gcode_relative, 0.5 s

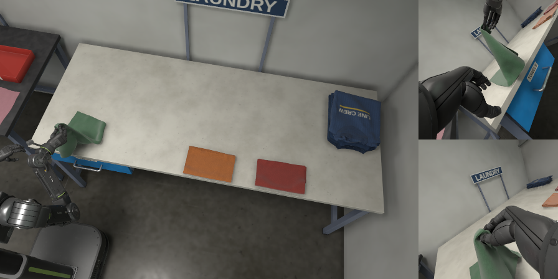R 528 -100 1062, 85 39 -36, 47 -87 16, 0, tips 13 32 105, 18 44 106, 4 44 107, -11 38 103, -23 40 92. L 406 132 906, 39 -28 -88, -72 51 -48, 48, tips 13 -9 104, 18 -70 105, 3 -70 105, -10 -70 102, -23 -71 92. Base. Camera -102 -938 2467, 45 6 -89, 18 -98 2

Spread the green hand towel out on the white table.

T1 G91 G1 X21.5 Y16.8 Z-31.3 A-0.9 B1.8 C0.7 S0.0
T2 G91 G1 X0.0 Y5.8 Z4.1 A0.8 B1.1 C0.0 S45.7
T2 M100 (thumb) 0.0 -0.7 0.0
T2 M100 (index) -0.5 1.0 0.0
T2 M100 (middle) 0.0 0.9 0.0
T2 M100 (little) 0.0 1.0 0.0
